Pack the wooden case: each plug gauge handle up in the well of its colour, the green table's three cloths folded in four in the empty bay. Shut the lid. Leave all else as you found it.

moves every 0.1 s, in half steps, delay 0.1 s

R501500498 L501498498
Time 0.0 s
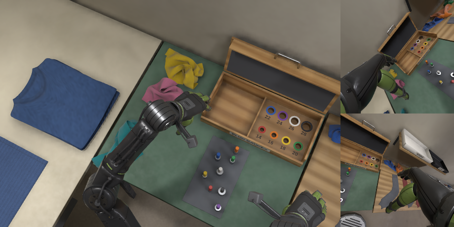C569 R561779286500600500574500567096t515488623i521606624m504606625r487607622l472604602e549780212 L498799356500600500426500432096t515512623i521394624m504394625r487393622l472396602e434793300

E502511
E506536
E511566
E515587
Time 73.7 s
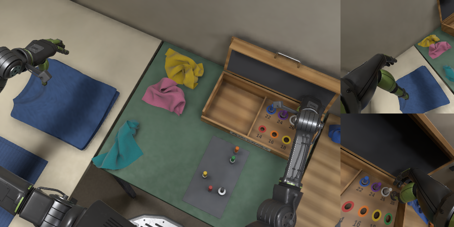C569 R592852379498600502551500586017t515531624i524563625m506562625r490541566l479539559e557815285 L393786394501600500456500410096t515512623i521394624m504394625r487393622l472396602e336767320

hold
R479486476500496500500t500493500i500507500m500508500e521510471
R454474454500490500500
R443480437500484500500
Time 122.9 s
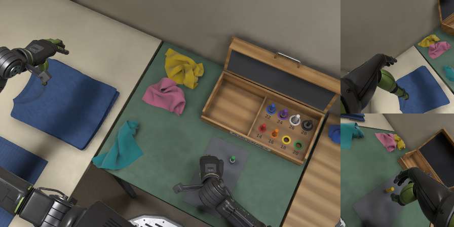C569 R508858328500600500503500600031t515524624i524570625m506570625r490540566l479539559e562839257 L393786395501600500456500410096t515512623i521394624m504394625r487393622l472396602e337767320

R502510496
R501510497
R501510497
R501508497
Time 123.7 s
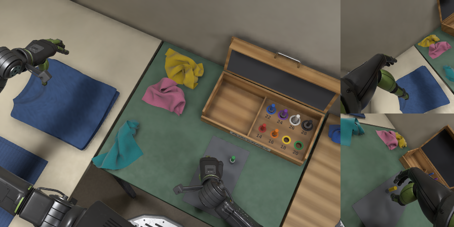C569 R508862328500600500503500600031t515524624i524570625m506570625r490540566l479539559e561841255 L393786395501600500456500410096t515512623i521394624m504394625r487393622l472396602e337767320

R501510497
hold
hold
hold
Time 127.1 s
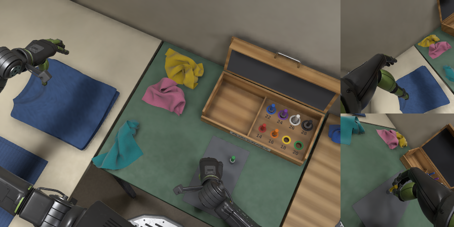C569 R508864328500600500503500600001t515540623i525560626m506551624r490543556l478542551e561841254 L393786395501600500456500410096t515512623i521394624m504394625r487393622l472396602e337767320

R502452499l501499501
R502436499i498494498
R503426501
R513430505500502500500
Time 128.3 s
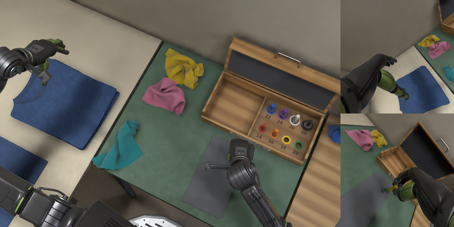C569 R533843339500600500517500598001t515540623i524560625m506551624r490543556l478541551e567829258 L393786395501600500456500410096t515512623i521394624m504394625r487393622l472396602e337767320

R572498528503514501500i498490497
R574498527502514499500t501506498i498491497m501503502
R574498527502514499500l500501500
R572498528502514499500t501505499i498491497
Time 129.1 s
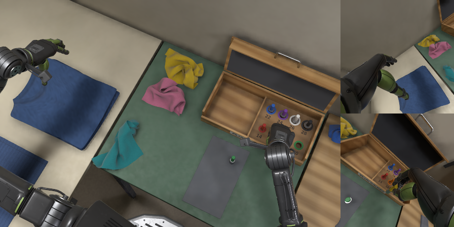C569 R565843352500600500536500593001t515540623i525560626m506551624r490543556l478542551e569825259 L393786395501600500456500410096t515512623i521394624m504394625r487393622l472396602e337767320

R560530527500510500500
R551540525502508499500t501503499i498492497
R545540523502506499500t501505498i498489496m501502501
R534534518t501507498r500500499
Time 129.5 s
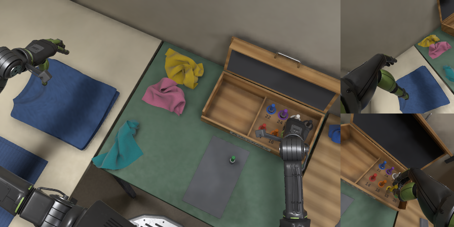C569 R577849357500600500542500591002t515539623i524560626m506552624r490543557l478541552e568825263 L393786395501600500456500410096t515512623i521394624m504394625r487393622l472396602e337767320

R523526513502502499500i497489496
R516516506t501508498m500502501l500501499
Rt501507498i497491497
Rt501506498m500503502
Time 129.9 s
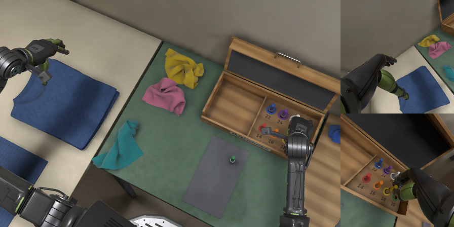C569 R583856361500600500544500590001t515540623i524560626m506551624r490543556l478541551e566826265 L393786395501600500456500410096t515512623i521394624m504394625r487393622l472396602e337767320

Rt501505498
Ri498491497
Rt501503499i498492498
R501498497501500502500
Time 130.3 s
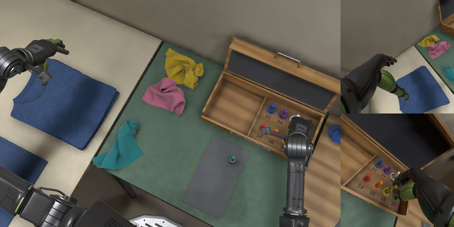C569 R583856361500600500544500590001t515540623i524560626m506551624r490543556l478542551e566826265 L393786394501600500456500410096t515512623i521394624m504394625r487393622l472396602e337767320

R501498497504500502500
R502498496505500504500m501504501
R502500496505500504500t500502499i499493497
R504502495505500504500l501499501
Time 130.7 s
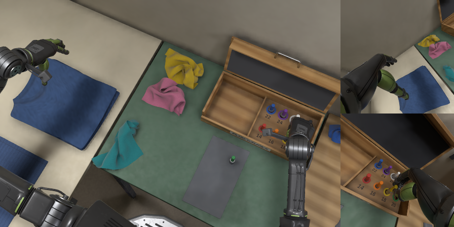C569 R583856361498600502544498590002t515539623i524560626m506551624r490543556l478542551e566826264 L393786395501600500456500410096t515512623i521394624m504394625r487393622l472396602e337767320

R502502496505500504500r500500501
R502504496t500505499i497490497m500503502
R501506497t501509497i497488496m500501501
R501506497t501510497i497487495r500500499
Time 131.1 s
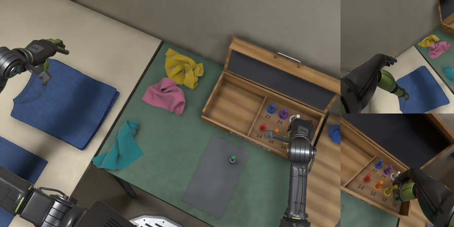C569 R583857361496600505544497590001t515539623i524560626m506551624r490543557l479541552e567827262 L393786394501600500456500410096t515512623i521394624m504394625r487393622l472396602e337767320

R499506498t501508497i498490496l500501499
R499506498t501507498i498491497m500503502
R501506497t501506498
R501508497t501505498
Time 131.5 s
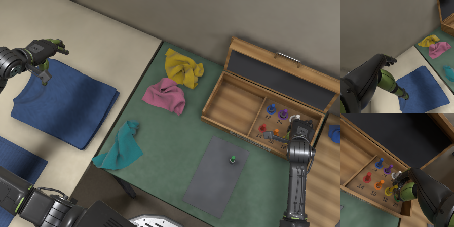C569 R583859361496600505544497590001t515540623i525560626m506551624r490543556l478542551e566828262 L393786395501600500456500410096t515512623i521394624m504394625r487393622l472396602e337767320

R501508497t501504499i498491497m501503501
R501506497t501503499i498492497r500501500
R501506497
R501506497
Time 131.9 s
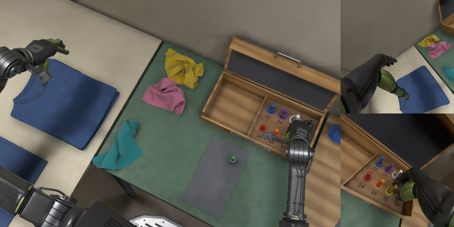C569 R583861361496600505544497590001t515539623i525560626m506551624r490543556l478542551e566829262 L393786395501600500456500410096t515512623i521394624m504394625r487393622l472396602e337767320

Rm500504502
R499500498
R499500498t501505499
hold
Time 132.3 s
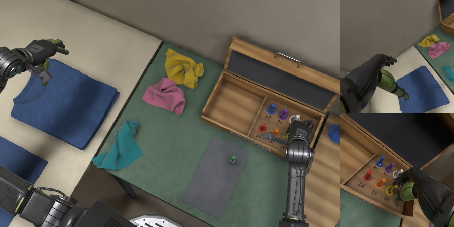C569 R583862361496600505544497590002t515539623i525560625m506552624r490543556l478542551e566829262 L393786395501600500456500410096t515512623i521394624m504394625r487393622l472396602e337767320

hold
Rt501504499
Rt501503499i498493498
Rt500501500i499496499m500502501
Rt500501500i500499500m500501500
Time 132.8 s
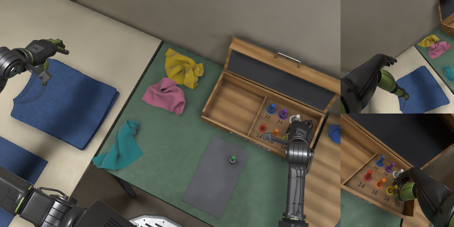C569 R583863361496600505544497590002t515540624i525560626m506552624r490543556l478542551e566830262 L393786395501600500456500410096t515512623i521394624m504394625r487393622l472396602e337767320

Rt500498500i500502500m500502500
Rt500496500i500504500m500505500
Rt500489500i500508499m500514501r500499502l500499501
Rt500490500i499508499m500516501r500498503l500498504
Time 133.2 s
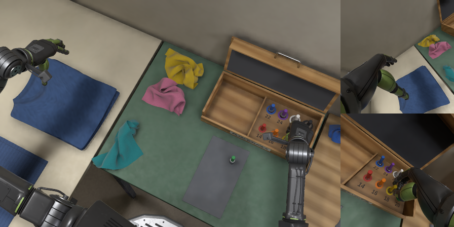C569 R583862361496600505544497590007t515537624i525564626m506555624r490543556l478542551e566830262 L393786395501600500456500410096t515512623i521394624m504394625r487393622l472396602e337767320

Ri499503500m500510501r500498507l501497504
Rt500496500i499499500r500499504l501498505
Rm501500500l500500503
Rr500500502l500500503
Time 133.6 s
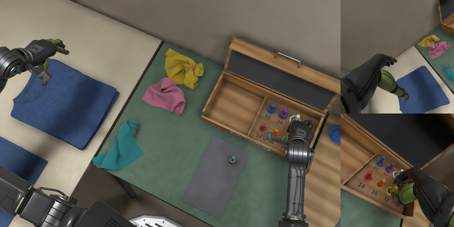C569 R583862361496600505544497590025t515528624i524568625m506567625r490541562l479539556e566830262 L393786395501600500456500410096t515512623i521394624m504394625r487393622l472396602e337767320

Ri500499500l500500503
Rl500500502
Rr500500502l501500502
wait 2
R501486497t500496500i500503500m500503500r500499501
R498470494
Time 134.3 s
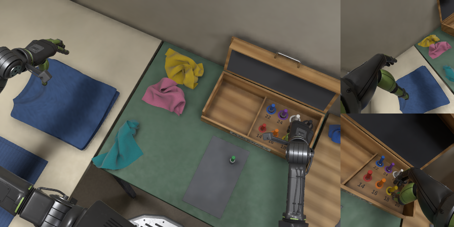C569 R583862361496600505544497590025t515527624i524567625m507567625r490541565l479539560e566830262 L393786395501600500456500410096t515512623i521394624m504394625r487393622l472396602e337767320

R489454491
R475450485499498498500
R451462478496496498500
R428478472496496498500
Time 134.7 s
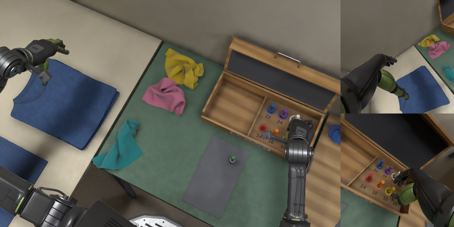C569 R580854359497600505543497590031t515524624i524570625m507570625r490540566l479539560e567827261 L393786395501600500456500410096t515512623i521394624m504394625r487393622l472396602e337767320

R415488468495494496500
R414490467495494496500e502502492
R417496467494492499500
R417502467496492501500
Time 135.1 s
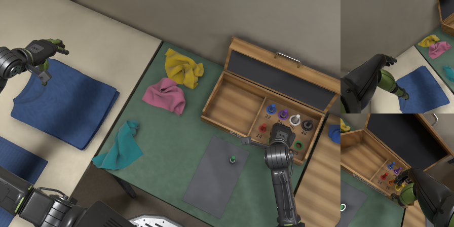C569 R563851353500600502540498592032t515523624i524570625m507570625r490540566l479539560e568828258 L393786394501600500456500410096t515512623i521394624m504394625r487393622l472396602e337767320

R416508466497490499500
R417510464500490500500
R427508468501490502500
R438508472498492501500
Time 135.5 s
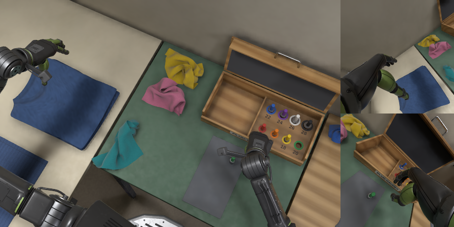C569 R545852346500600501533499594032t515523624i524570625m507570625r490540566l479539560e566831257 L393786395501600500456500410096t515512623i521394624m504394625r487393622l472396602e337767320

R452506480498494501500
R468504485
R484502491500498500500
hold
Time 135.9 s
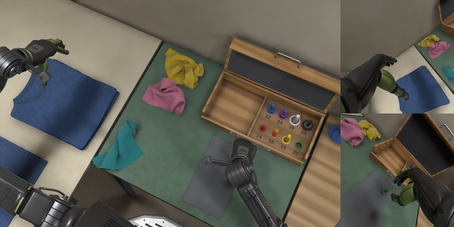C569 R534854342500600501529499596032t515523624i524570625m507570625r490540566l479539560e565834257 L393786395501600500456500410096t515512623i521394624m504394625r487393622l472396602e337767320

R501498497
hold
hold
R501502497
R501508497
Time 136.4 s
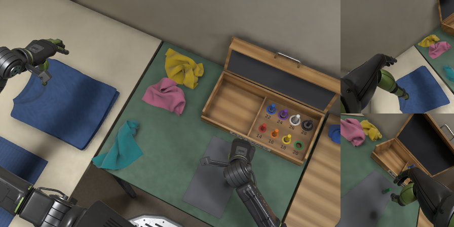C569 R533854341500600500529500596032t515523624i524570625m507570625r490540566l479539560e565834257 L393786395501600500456500410096t515512623i521394624m504394625r487393622l472396602e337767320

R499510498
R498510497
R498510497
R501510497498498501500
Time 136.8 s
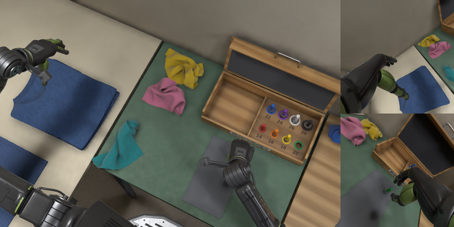C569 R533856341500600500529500596032t515523624i524570625m507570625r490540566l479539560e564835257 L393786395501600500456500410096t515512623i521394624m504394625r487393622l472396602e337767320

R501510497
R501510497
R501510497
R501508497
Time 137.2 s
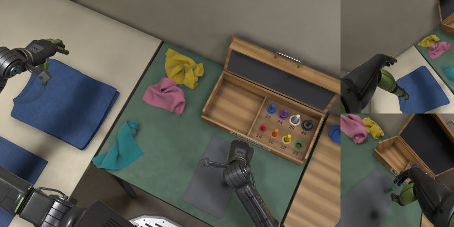C569 R533859341500600499528501596032t515523624i524570625m507570625r490540566l479539560e564836256 L393786395501600500456500410096t515512623i521394624m504394625r487393622l472396602e337767320

R501508497
R501510497
R501510497
R501510497
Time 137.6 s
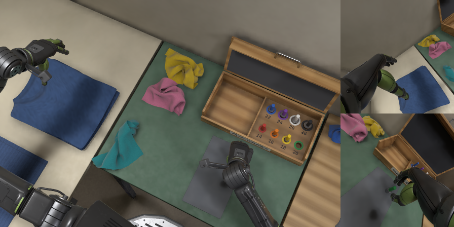C569 R533861341500600499528501596032t515523624i524570625m507570625r490540566l479539560e563837255 L393786395501600500456500410096t515512623i521394624m504394625r487393622l472396602e337767320

R501510497
R501510497
R501508497
R501504497
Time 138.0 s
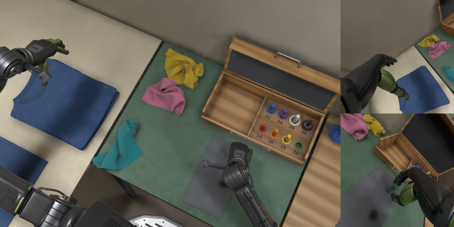C569 R533864341500600499528501596032t515523624i524570625m507570625r490540566l479539560e563838254 L393786395501600500456500410096t515512623i521394624m504394625r487393622l472396602e337767320

hold
hold
Rt500504500i500495500m500496500
Rm500495500
Ri500495500
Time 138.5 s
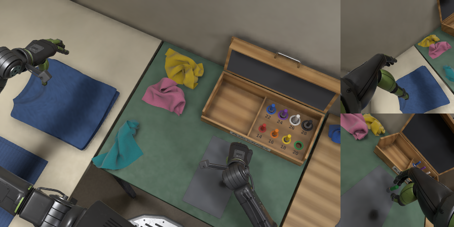C569 R533864341500600500528501596030t515524624i524569625m507569625r490540566l479539560e563838254 L393786395501600500456500410096t515512623i521394624m504394625r487393622l472396602e337767320

Rt500503500i500495500m500495500
Ri500495500m500495500
Rt500503501i500495500m500495500
Rt500503501i500494500m500495500
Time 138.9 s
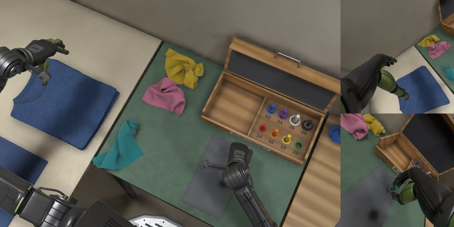C569 R533864341500600500528501596018t515529624i524561626m507562625r490540566l479539560e563838254 L393786395501600500456500410096t515512623i521394624m504394625r487393622l472396602e337767320

Rt500504500m500495500
Rt500506500
Rt500506500
Rt500505500
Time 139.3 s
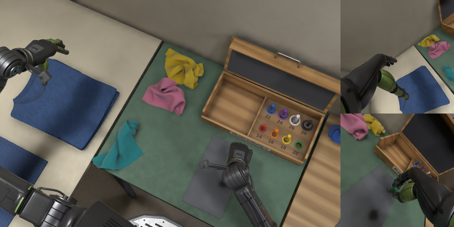C569 R533864341500600500528501596009t515533625i524556626m507557625r490540566l479539560e563838254 L393786395501600500456500410096t515512623i521394624m504394625r487393622l472396602e337767320

Rt500505498i499496499m499496498l500500499
Rt501510496i498493498m499493497r500500497l500500497
hold
Rr500500497
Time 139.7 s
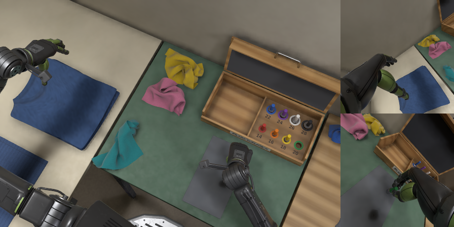C569 R533864341500600499528501596005t515536624i523555625m506556625r490540564l479539558e563838254 L393786395501600500456500410096t515512623i521394624m504394625r487393622l472396602e337767320

Rt500509497i499495498r500500497l501500497
Rm500495498
Rr500500497
Rr500500497l500500498
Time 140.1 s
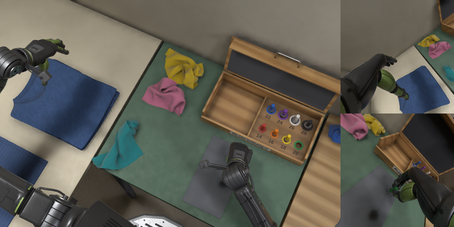C569 R533864341500600499528501596005t515535624i523554625m506556625r491540561l479539555e563838254 L393786395501600500456500410096t515512623i521394624m504394625r487393622l472396602e337767320

hold
Rt500508498r499501497l500501498
hold
hold
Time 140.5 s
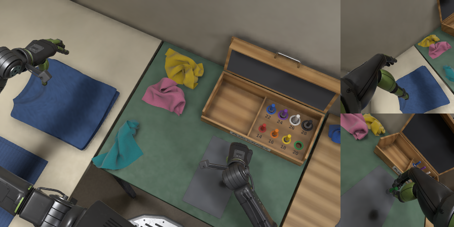C569 R533864341500600500528501596005t515535624i523554625m506556625r490540558l479540553e563838254 L393786395501600500456500410096t515512623i521394624m504394625r487393622l472396602e337767320

R502486499i500496499r500501499l500501499
R502474499i500497499m500496498
R501456502t500507498r500502499
R506444501
